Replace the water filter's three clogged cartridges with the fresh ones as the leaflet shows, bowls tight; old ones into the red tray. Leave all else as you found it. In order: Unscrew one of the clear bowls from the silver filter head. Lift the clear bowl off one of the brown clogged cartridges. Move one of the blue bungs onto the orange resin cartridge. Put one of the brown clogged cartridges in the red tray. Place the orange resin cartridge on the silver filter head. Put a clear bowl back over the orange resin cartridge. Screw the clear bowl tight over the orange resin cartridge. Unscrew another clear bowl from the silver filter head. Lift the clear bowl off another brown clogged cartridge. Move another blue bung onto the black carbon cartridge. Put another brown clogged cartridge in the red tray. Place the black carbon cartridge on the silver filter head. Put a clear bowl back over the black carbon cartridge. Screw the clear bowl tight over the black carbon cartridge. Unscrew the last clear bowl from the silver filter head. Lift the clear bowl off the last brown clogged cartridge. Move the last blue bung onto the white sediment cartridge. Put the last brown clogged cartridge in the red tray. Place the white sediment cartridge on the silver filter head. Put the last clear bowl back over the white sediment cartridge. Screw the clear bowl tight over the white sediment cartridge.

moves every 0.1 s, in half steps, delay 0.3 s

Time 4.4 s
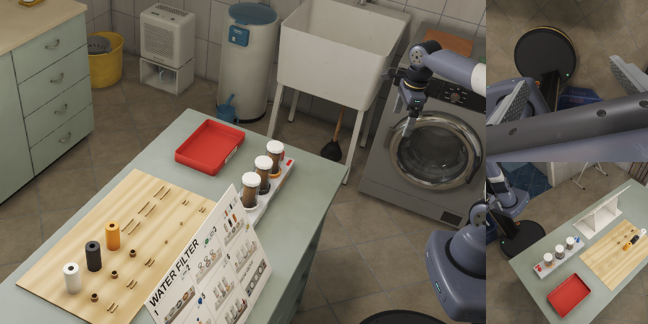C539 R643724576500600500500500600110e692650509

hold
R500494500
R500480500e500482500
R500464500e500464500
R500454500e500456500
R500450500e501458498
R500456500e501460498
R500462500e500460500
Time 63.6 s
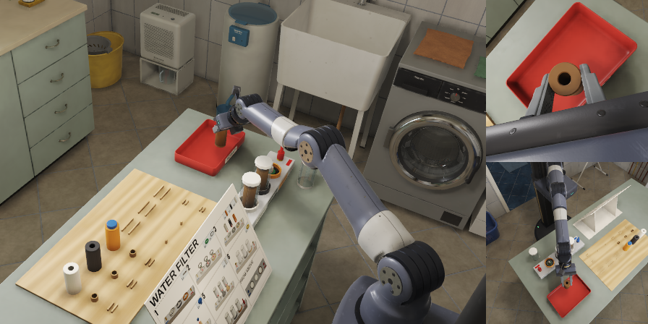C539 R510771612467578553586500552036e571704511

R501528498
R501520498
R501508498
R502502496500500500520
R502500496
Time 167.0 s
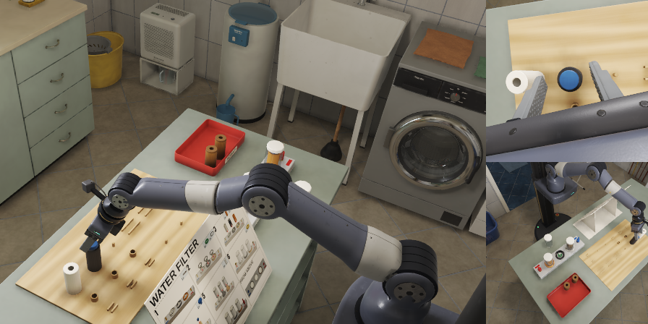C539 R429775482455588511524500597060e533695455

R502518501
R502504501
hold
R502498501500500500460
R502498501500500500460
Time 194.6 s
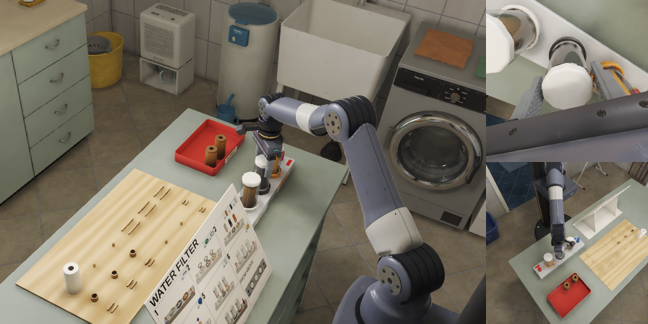C539 R545770565500600500444500583064e581672499

R501498498500474500500
hold
hold
R501498498500502500460
R501498498500500500460
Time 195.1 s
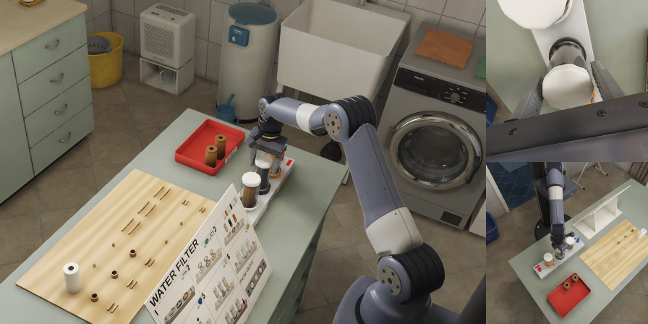C539 R545770565500600500409500542064e581672500

R501500498500500500460
R503500499500500500460
R503500499500500500490
R503500499500500500490
R503500499500500500490
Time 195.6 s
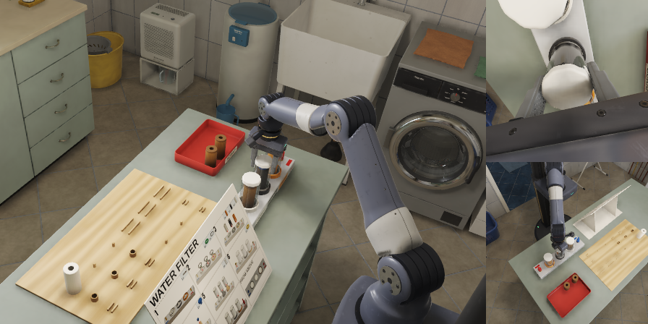C539 R545770565500600500409500542055e581673500

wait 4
R503500499500546500500
R503500499500594500500
R503500499500610500500
R503500499500612500500
R503500499500610500500
R503500497500612500500
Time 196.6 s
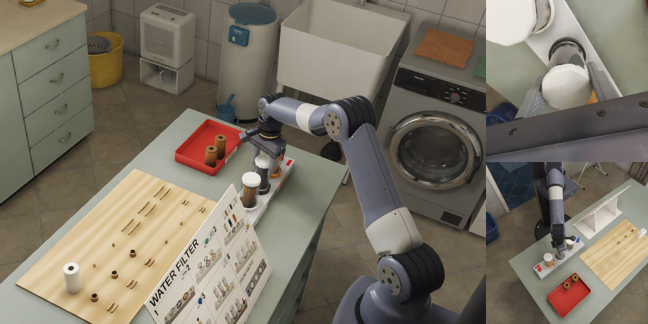C539 R544770565500600500444500583055e581673500

R503500497500612500500
R503500497500612500500
R503500497500614500500
R503500497500614500500
R503500497500614500500
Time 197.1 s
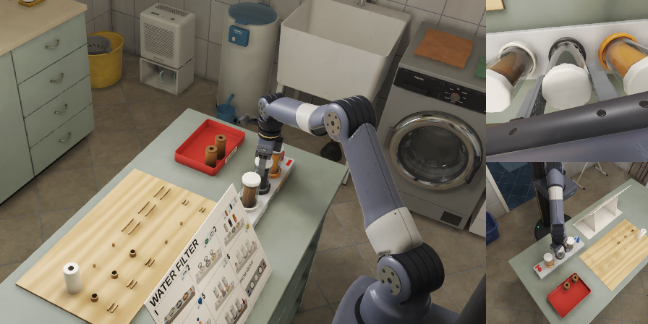C539 R544770566500600500543500590055e581673500

R502500496500610500500
R502500496500612500500
R502500496500612500500
R502500496500610500500
R502500496500612500500
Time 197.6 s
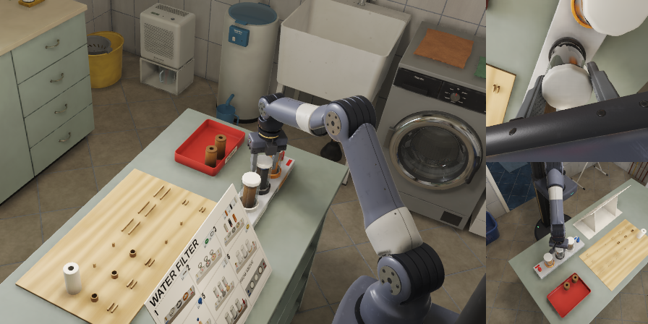C539 R545770566500600500600500498055e581673500

R502500496500612500500
R502500496500614500500
R502500496500610500500
R500500496500610500500
R500500496500612500500
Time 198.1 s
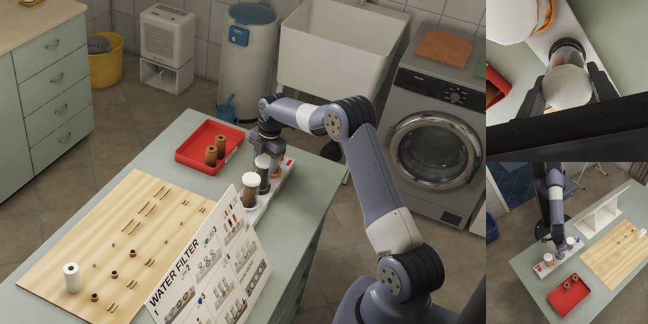C539 R545770566500600500557500418055e581673500

R499500497499612502500
R501500498499610502500
R501500498500604500500
R501500498500582500500
R501500498500554500515
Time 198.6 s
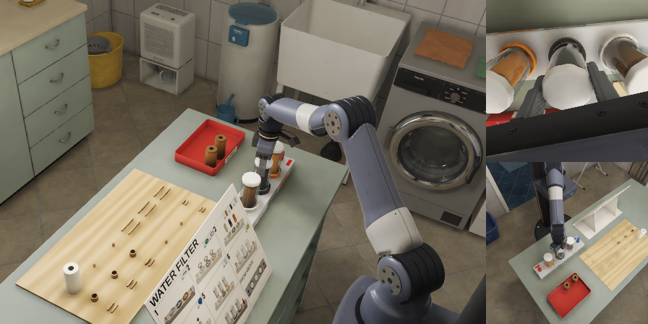C539 R545770566500600500459500409055e581673500

R501500498500526500509
hold
hold
R501498498502492501500
R501498498502456501500
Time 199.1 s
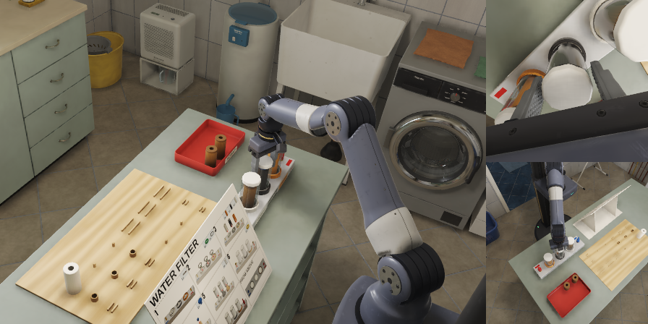C539 R545771565500600500424500436064e581673500

R501496498500418500500
R501498498500400500500
R501498498500396500500
R503498499500396500500
R502498501500396500500
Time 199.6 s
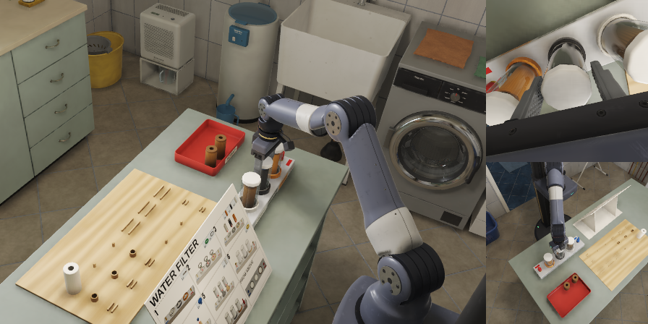C539 R545771565500600500474500403064e581673500

R501498498500396500500
R501498498500396500500
R501498498500396500500
R501498498500398500500
R501498498500396500500
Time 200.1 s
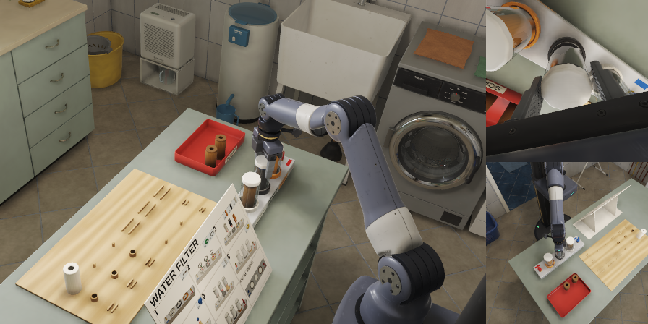C539 R545770565500600500566500425064e581673500

R501498498500396500500
R503500499500396500500
R503500499500396500500
R501498498500398500500
R501498498500396500500
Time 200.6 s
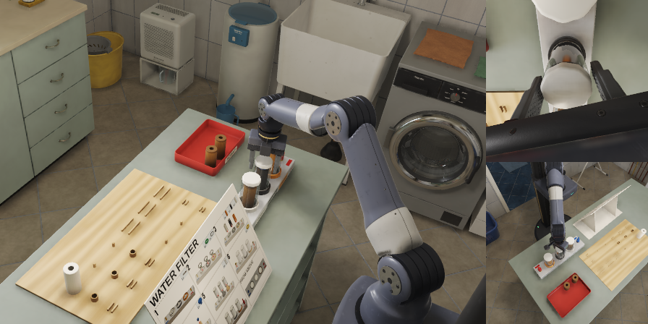C539 R545771565500600500600500503064e581673500

R501498498500396500500
R501498498500396500500
R501498498500398500500
R501498498502398501500
R503498499502394501500
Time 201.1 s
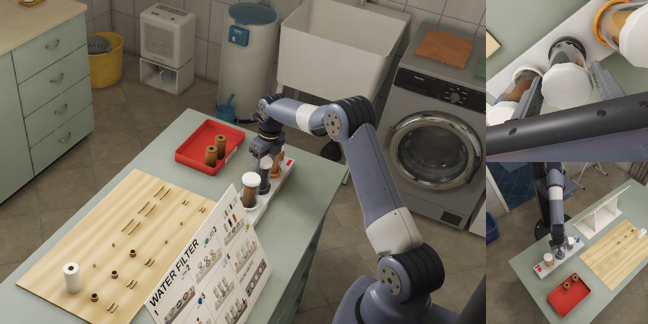C539 R545771565500600500553500585064e581673500

R503498499500396500500
R501500498500398500500
R501500498500396500500
R501498498500398500500
R501498498500400500500
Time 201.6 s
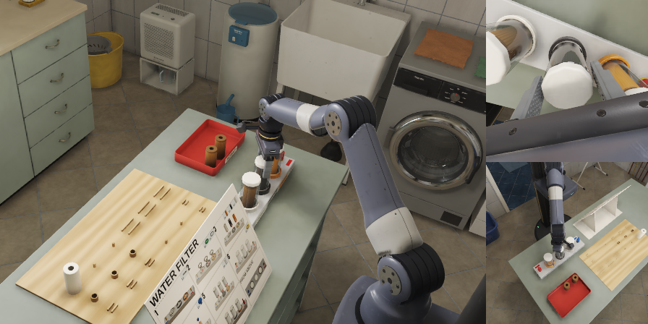C539 R545771565500600500460500592064e581673500

R501498498502424501500
R501498498502448501500
R503498499500474500500
hold
hold
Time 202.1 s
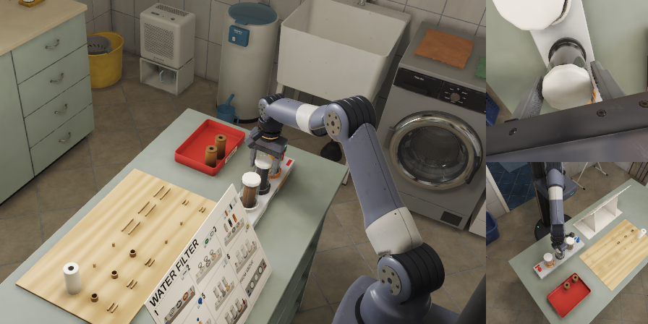C539 R545771565500600500407500537064e581673500

R501498498500500500460
R501498498500500500460
R501498498502500501460
R503498499502500501490
R501498498500500500490
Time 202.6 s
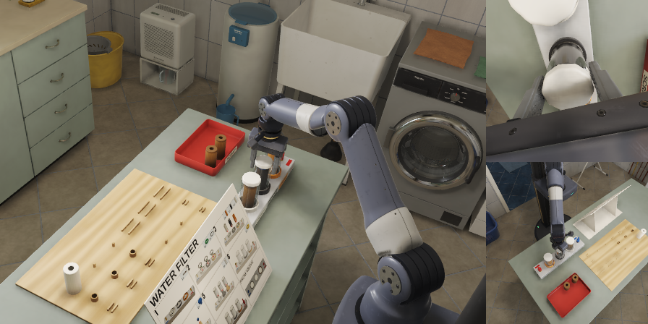C539 R545771565500600500406500534055e581673500

R501498498500500500490
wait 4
R503498499500546500500
R503498499500592500500
R503498499500606500500
R503498499500606500500
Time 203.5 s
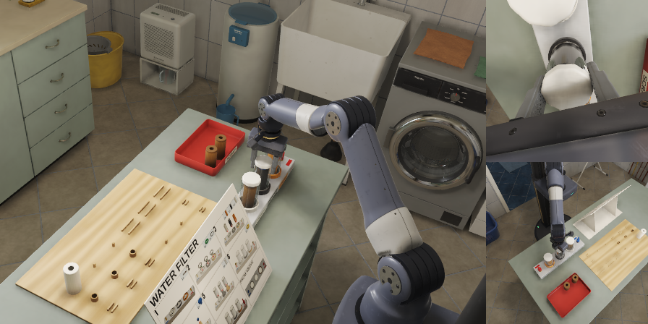C539 R545771566500600500416500555055e581673500

R502498496500610500500
R502498496500608500500
R502498496500608500500
R503498497500608500500
R503498497500610500500
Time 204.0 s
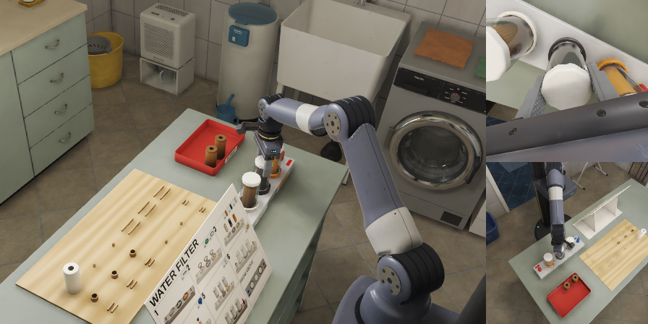C539 R544771566500600500492500600055e581673500

R503498497500608500500
R502498496500608500500
R502498496500606500500
R502498496500608500500
R502498496500610500500
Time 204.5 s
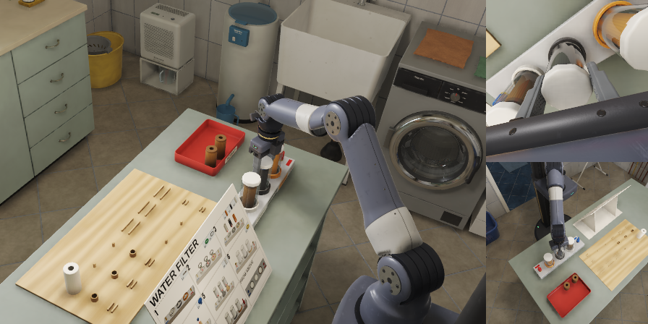C539 R545771566500600500580500560055e581673500

R502498496500608500500
R502498496500608500500
R502498496500606500500
R502498496500606500500
R502500496500608500500
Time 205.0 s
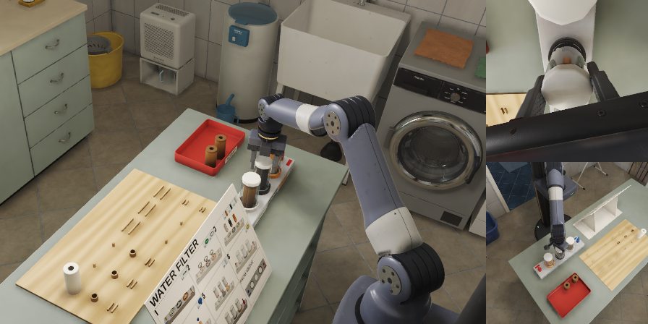C539 R545771566500600500593500462055e580673500

R502500496500608500500
R502500496500596500500
R502500496500584500500
R502500496500570500500
R501500498500558500500
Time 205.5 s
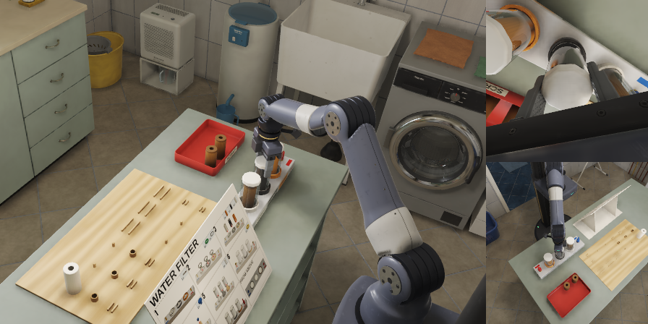C539 R545771566500600500521500402055e580673500

R501500498500544500500
R501500498500534500500
R501500498500524500500
hold
hold
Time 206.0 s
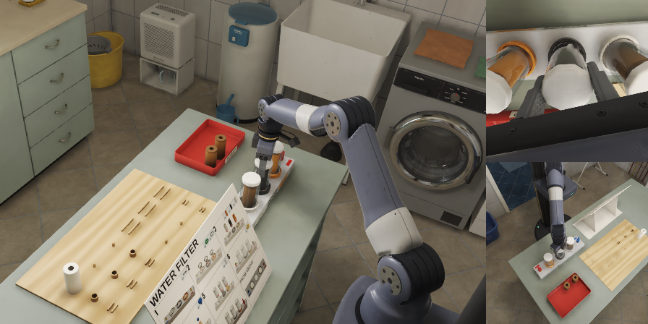C539 R545771566500600500474500403055e580673500

hold
R502500496500508500500
R502500496500508500523
hold
hold
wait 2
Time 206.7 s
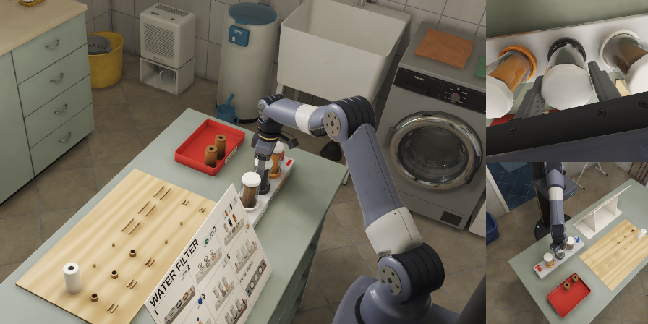C539 R545771565500600500470500405066e580673500

hold
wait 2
R503482499500504500500
R501464498500510500500
R501440498501518503500
R498428490500524500505
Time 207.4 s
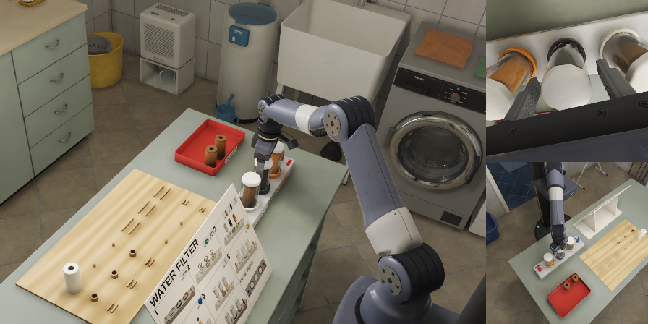C539 R545771565501600500468500405078e581673500

R486436463500530500500
R471458434500532500497
R465480422500530500500
R466496425500526500500
R475502440500520500500
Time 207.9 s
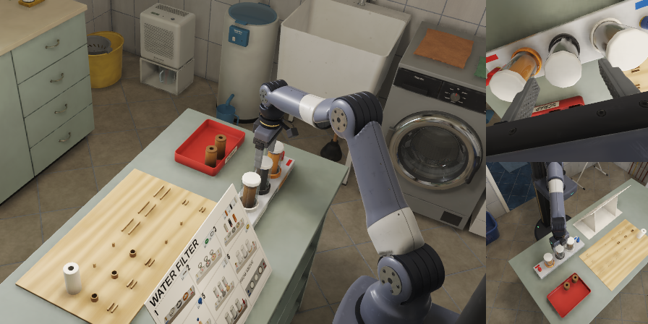C539 R542756560500600500449500414083e582663492

R483502459500514500500
R492500479
hold
hold
hold
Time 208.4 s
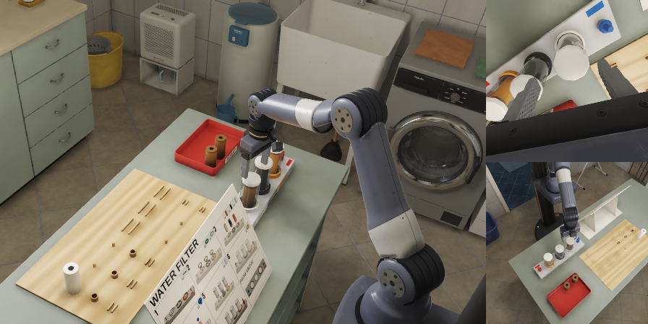C539 R535755545500600501433501425080e580658484

hold
R500514500
R500532500
R500550500
R501558498
R501552498
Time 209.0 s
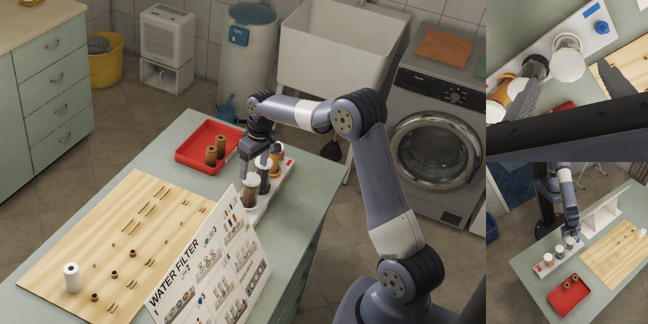C539 R535758545500600501433500425080e579659485

R501538498
R503520499
hold
hold
R501498498500500500460
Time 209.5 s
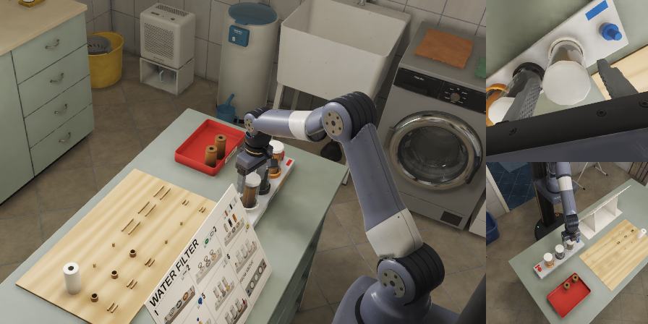C539 R535771545500600500433500425080e576664489

R501500498500500500460
R501500498500500500460
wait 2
R502498501499500502460
R502498501499500502460
R503498499500500500460
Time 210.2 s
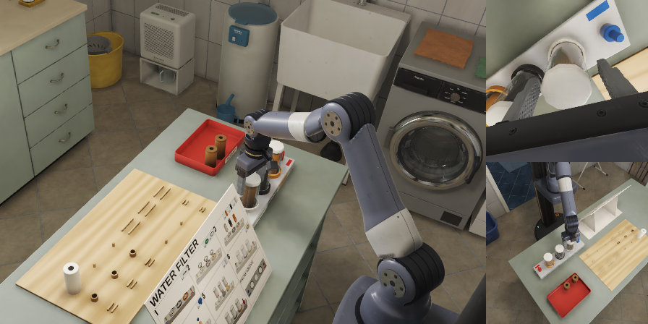C539 R535771545500600500433500425073e576664489

R501498498500500500490
R501498498500500500490
R501498498500500500490
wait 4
R501498498500454500500
R501498498500408500500
R501498498500392500500
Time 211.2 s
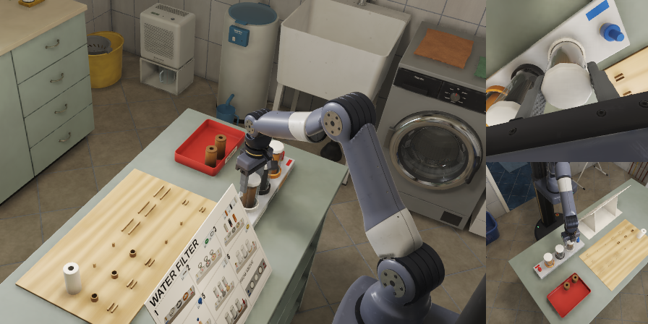C539 R535771545500600500433500425055e576664489

R501498498500390500500
R501498498502390501500
R501498498502388501500
R501498498502388501500
R501498498502388501500
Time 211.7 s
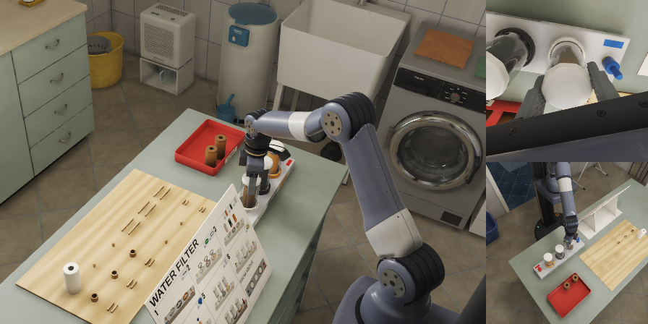C539 R535771545500600500532500405055e576664489

R501498498502390501500
R501498498502390501500
R501498498502390501500
R501498498502388501500
R501498498502388501500
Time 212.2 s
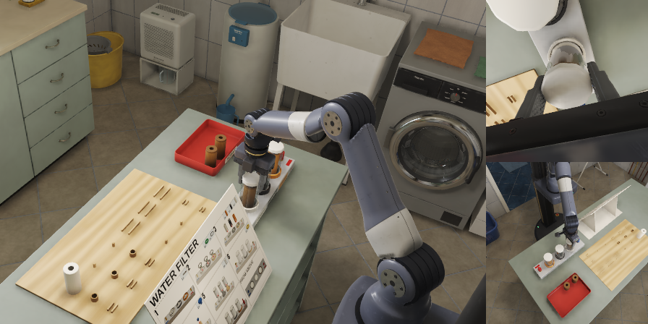C539 R535771545500600500595500470055e576664489

R501498498499390502500
R501498498499390502500
R501498498499388502500
R501498498500388500500
R501498498500390500500
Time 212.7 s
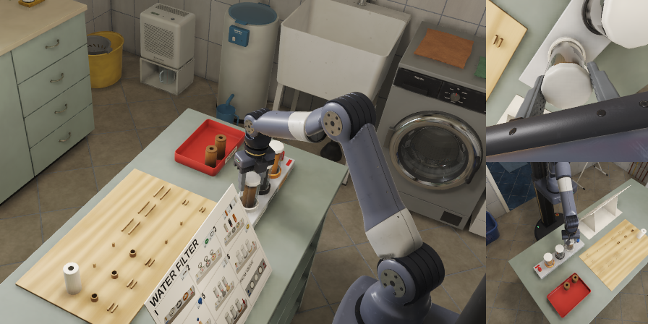C539 R535770545500600500574500567055e576664489

R501498498500388500500
R501498498500390500500
R501498498500390500500
R501498498500390500500
R501498498500390500500
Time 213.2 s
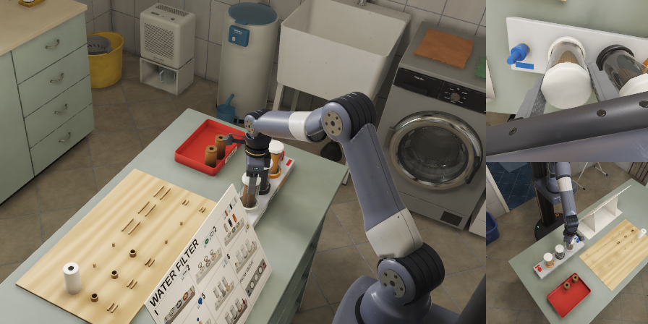C539 R535770545500600500479500598055e576664489

R501498498500390500500
R501498498500390500500
R501498498500394500500
R501498498500418500500
R501498498500448500514
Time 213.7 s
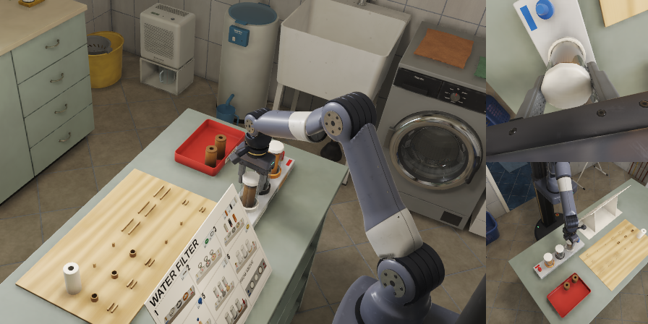C539 R535770545500600500405500532055e576664489

R501498498500476500509
hold
hold
R503498499500508500500
R503498499500542500500
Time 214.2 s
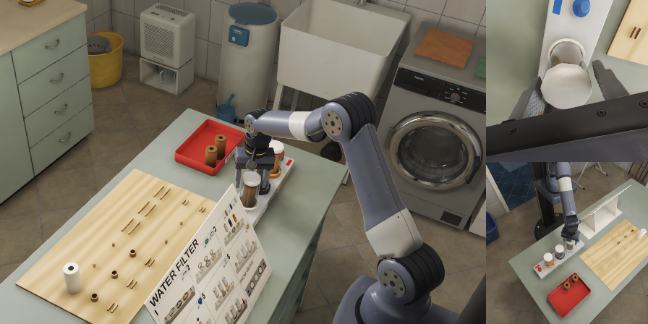C539 R535770545500600500401500489064e576664489

R503498499500580500500
R501500498500600500500
R501500498500604500500
R501498498500602500500
R503498499500604500500
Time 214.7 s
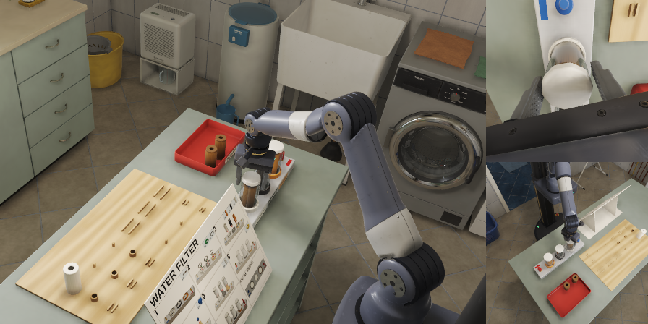C539 R535770545500600500408500539064e576664489

R503498499500604500500
R500498500500604500500
R500498500500602500500
R501500498500602500500
R503500499500602500500
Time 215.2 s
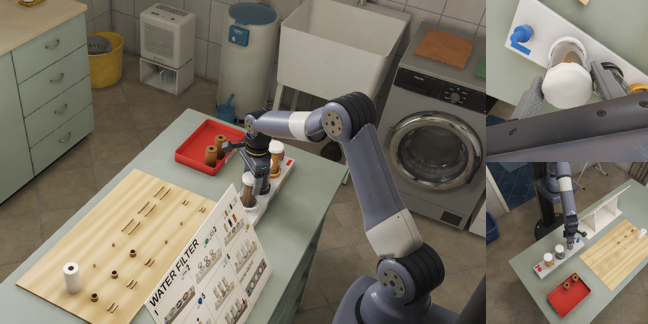C539 R535770545500600500479500598064e576664489

R503498499500602500500
R503498499500602500500
R501498498499602502500
R501498498499602502500
R501498498500602500500
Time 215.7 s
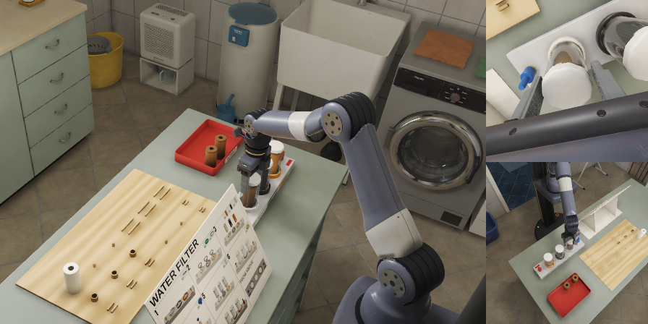C539 R535770545500600500569500573064e576664489

R501500498500604500500
R501500498500604500500
R503498499500604500500
R502498501500604500500
R503498499500602500500
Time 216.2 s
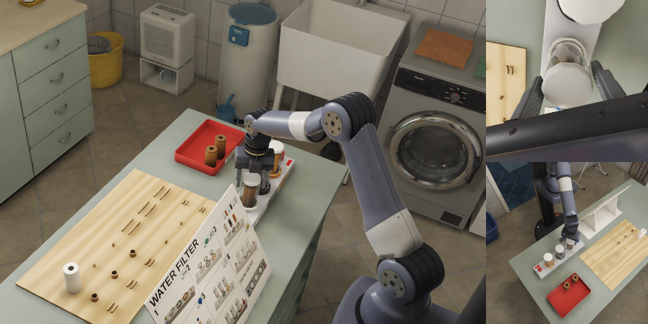C539 R535770545500600500597500475064e576664489

R501498498500598500500
R501498498500576500500
R501500498500550500500
R503500499500524500500
hold
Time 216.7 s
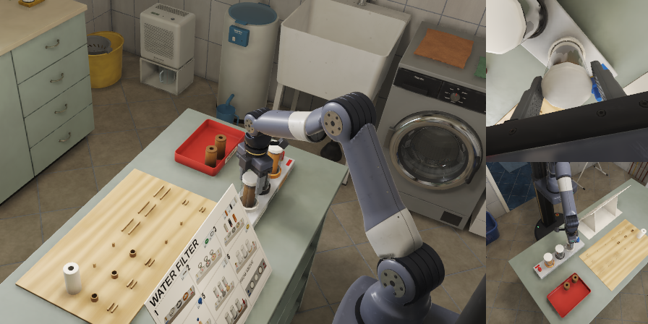C539 R535770545500600500550500414064e576664489

hold
R501498498502500501460
R501498498502500501460
R501498498500500500460
R501498498500500500490
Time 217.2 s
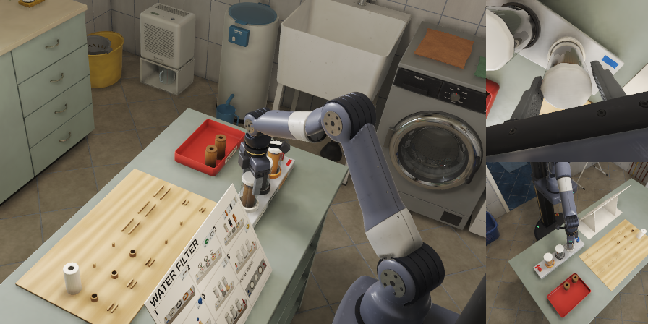C539 R535770545500600500541500409060e576664489

R501498498500500500490
R501498498500500500490
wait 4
R501498498500454500500
R501498498500406500500
R501498498500390500500
R501498498500390500500
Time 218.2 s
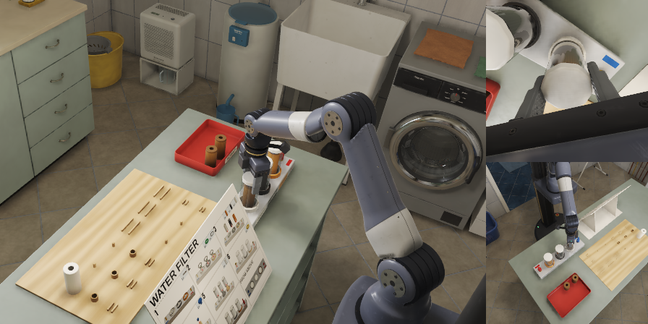C539 R535770545500600500552500415055e576664489

R501498498500390500500
R501498498500388500500
R501498498500388500500
R501498498500388500500
R501498498500390500500
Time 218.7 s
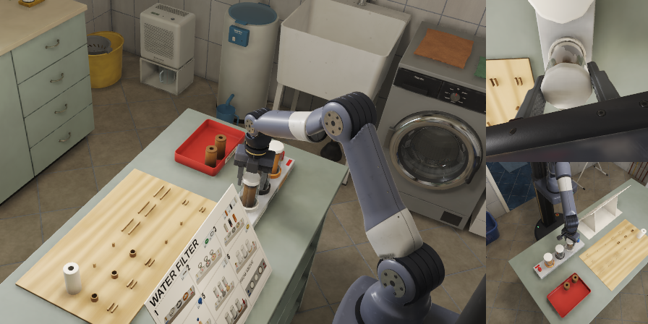C539 R535770545500600500600500501055e576664489

R501498498500390500500
R501498498500388500500
R501498498500390500500
R501498498502390501500
R501498498502388501500
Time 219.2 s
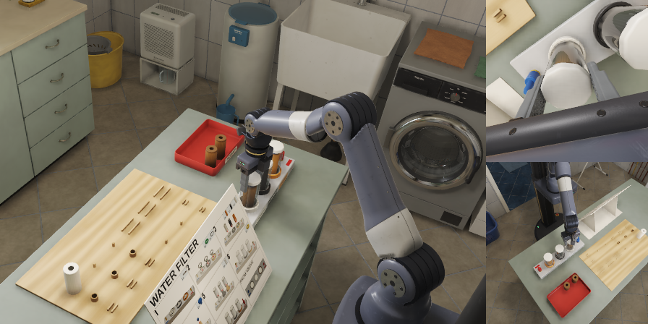C539 R535770545500600500549500587055e576664489

R501498498502388501500
R501498498502388501500
R501498498502390501500
R501498498502390501500
R501498498502390501500
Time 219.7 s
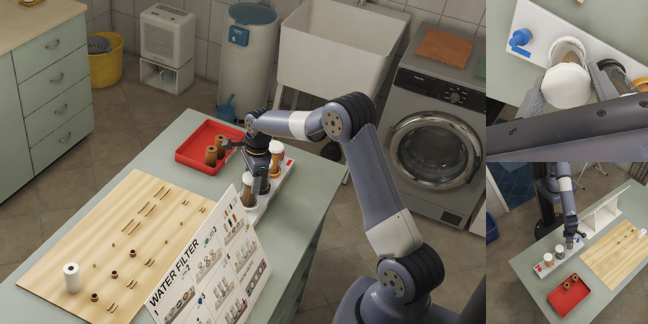C539 R535770545500600500450500586055e576664489

R501498498502388501500
R501498498502388501500
R501498498501392503500
R501498498499418502500
R501498498499448502515
